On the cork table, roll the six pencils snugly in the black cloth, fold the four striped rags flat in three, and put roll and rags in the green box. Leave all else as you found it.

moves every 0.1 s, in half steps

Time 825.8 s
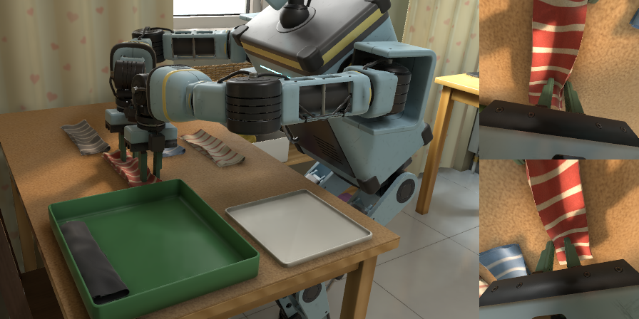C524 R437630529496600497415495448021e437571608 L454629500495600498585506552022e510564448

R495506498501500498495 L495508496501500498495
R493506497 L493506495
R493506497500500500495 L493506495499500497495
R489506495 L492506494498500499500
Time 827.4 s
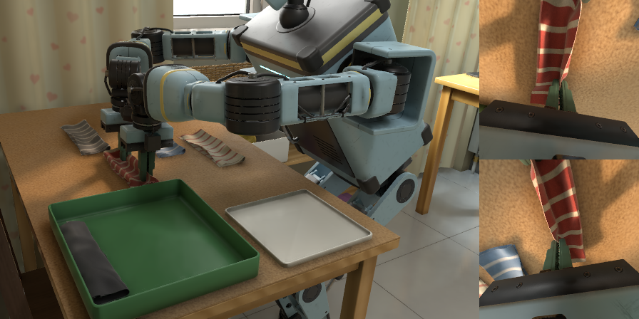C524 R435629528497600497415496448003e437571607 L452628499495600498585506552004e510564448

R499486502 L501488498
R499484502 L501484498
R497484501 L498484499
R496482498 L496482498
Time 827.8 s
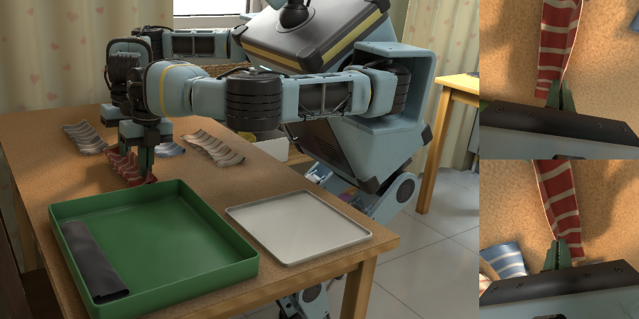C524 R434626528497600497414496448003e437569607 L451625499495600498585506552004e510563448

R496482498 L496482498
R496482498 L497482497
R495480498 L497480497
R495480498 L495480496
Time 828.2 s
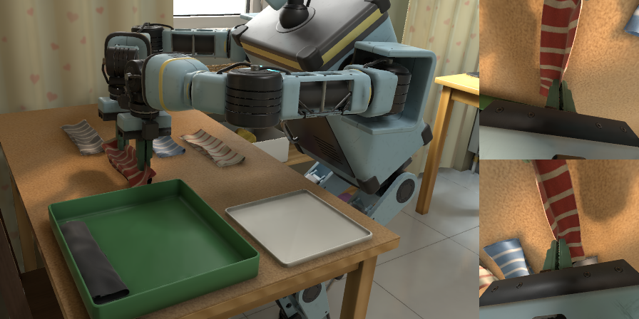C524 R433621527497600497414496449003e437567606 L451620498495600498585506552004e510561448

R495482498 L495482496
R496488498 L496488498
hold
hold
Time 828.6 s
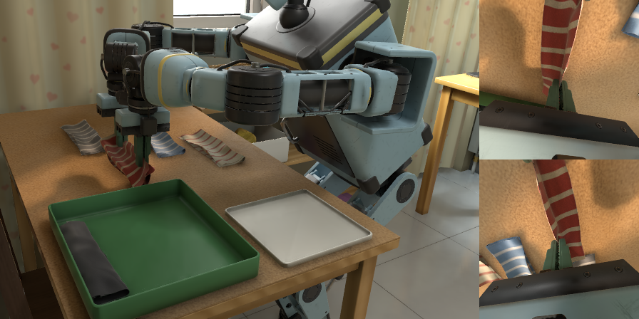C524 R433619527497600497414496448003e437566606 L450618498495600498585506552004e510560448

hold
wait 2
R499486493502500501500 L500488491499500497500
R498474484 L498474484
R498468480 L498468480
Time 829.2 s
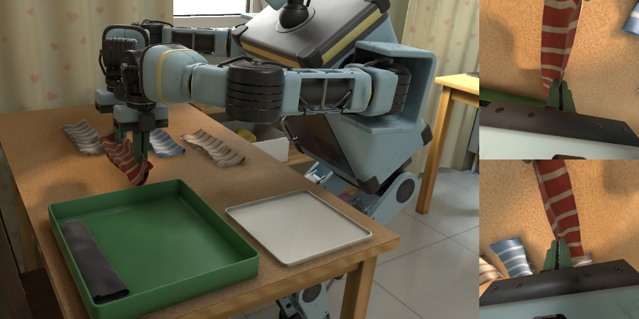C524 R433616525496600498414496448003e437565604 L450616497496600497585505552004e510558448

R499470482 L500470480e508476492
R497470481 L498470480e508478492
R497470481 L498468480
R497470481 L498470480
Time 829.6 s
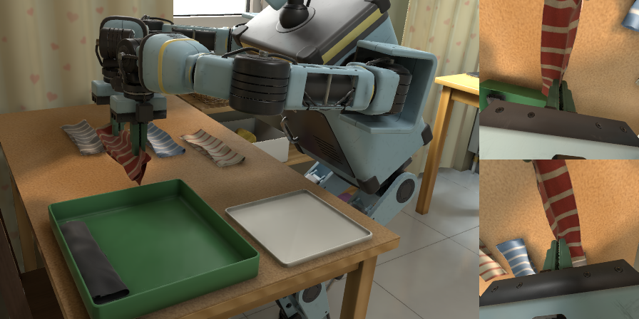C524 R432609520496600498414496448003e437562599 L449608492496600497585505552004e512554446

R498468480e503474477 L498470480
R497468481e504476482 L499468482
R499470482 L500468480
R499472482 L498470480
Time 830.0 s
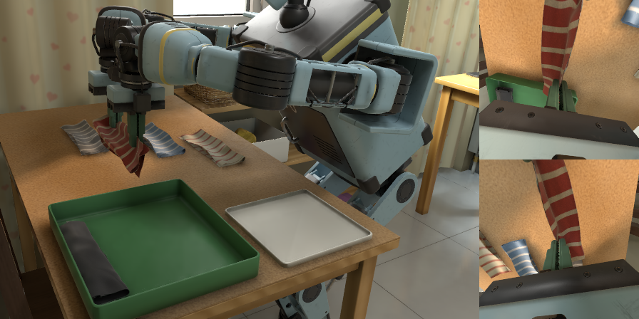C524 R432602516496600498414496449003e438557595 L449601487496600497585505552004e513551445

R497472481 L497472481
R498482490 L500482489
hold
R500500500 L500500500
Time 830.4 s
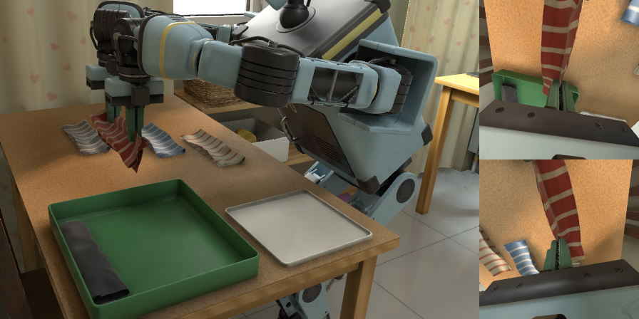C524 R432599514496600498414496448003e438556592 L449598486496600497585505552004e514550444

hold
hold
B503505505
B507513514
B511521523
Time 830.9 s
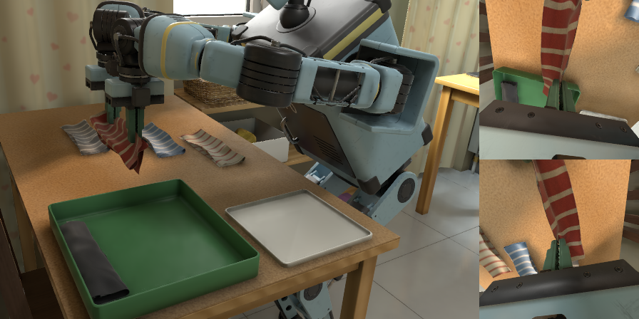C524 R432599510496600498415495447003e438556587 L450598482496600497585505553004e516550440

B514526530
R501500498 B516530533
B516530533
B515527530
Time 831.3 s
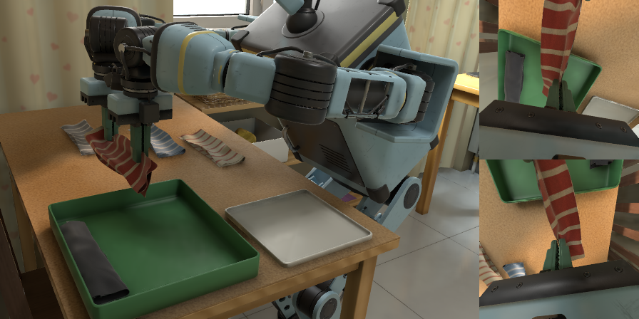C524 R437599486496600498420496440003e436556560 L457598459496600497580505560004e528550422

B512521524
B507513515
hold
hold
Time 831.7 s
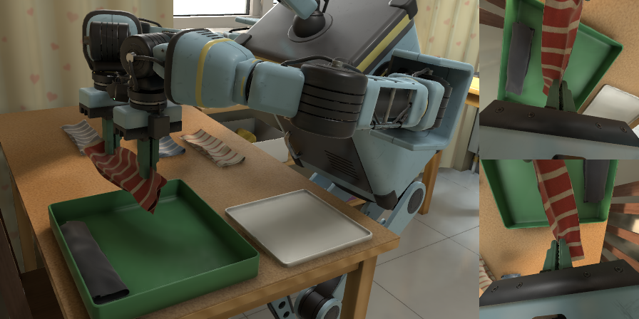C524 R442599468496600498424496435003e436556546 L463598443496600497576505565004e535550413

hold
hold
hold
hold
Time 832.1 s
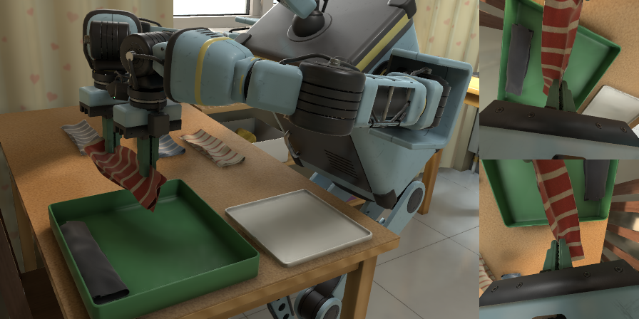C524 R442599470497600498424496436003e436556547 L463598444496600497576505565004e534550413

hold
R502502496 L500502496
R506512476500504500500 L501512472500504500500
R509522454500508500500 L505522448502508501500
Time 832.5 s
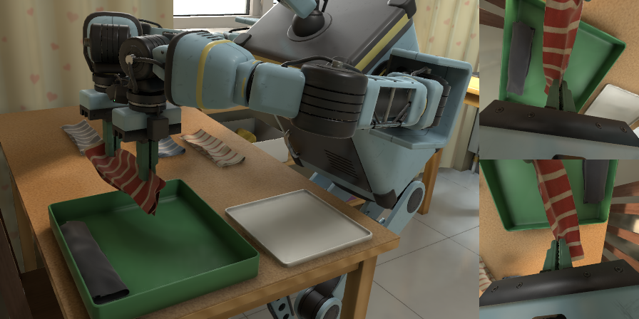C524 R442601466497600498422496437003e436556545 L463600440496600497577505563004e535551412

R511526444500508500500 L505526439502508501500
R512524447500508500500 L504522441500508500500
R512522453500508500500 L504520447498508499500
R511520455498508499500 L504520451500508500500
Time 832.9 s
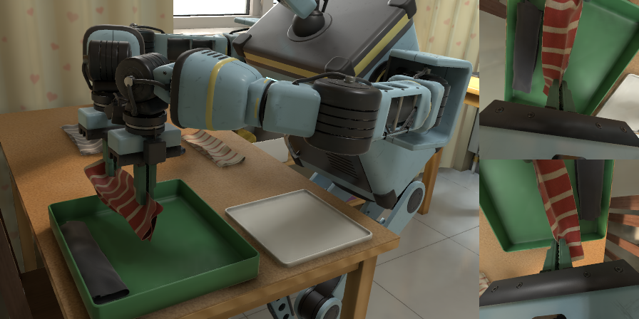C524 R445606455497600498419496442003e441559534 L464605428496600497581505558004e539555408

R509518458499508502500 L502520455500506500500
R508518462499506502500 L501518457500506500500
R508516466500504500500 L503514462500506500500e510502491
R507514470500504500500 L504512467500504500500
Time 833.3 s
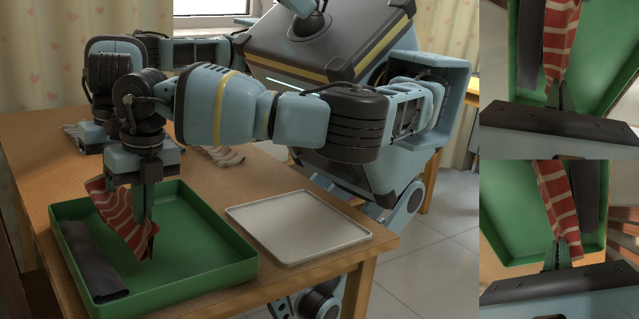C524 R447609447497600498416496445003e445561526 L465608419496600498584505554004e542557405

R507512475500504500500 L501510472500504500500
R505510478500504500500e515498480 L501512477500504500500
R504508482500504500500 L502508481
R502504486 L500506485500502500500
